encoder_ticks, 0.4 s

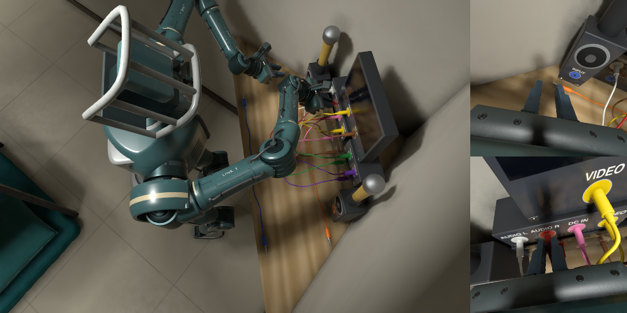R joints 97 -15 -116 67 56 -65 -83, 583 137 961, 74 1 -67, 2 -100 0, 11. L joints 91 74 -124 134 10 -68 -78, 440 322 919, 76 19 -62, 24 -97 0, 24. Torso joints 407. Base. Camera 247 -410 1981, -1 35 -94, 99 -10 -5
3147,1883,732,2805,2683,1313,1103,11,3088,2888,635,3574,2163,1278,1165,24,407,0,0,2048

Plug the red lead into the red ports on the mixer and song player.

3140,1881,729,2774,2676,1331,1087,0,3088,2886,635,3570,2165,1280,1165,24,407,0,0,2048
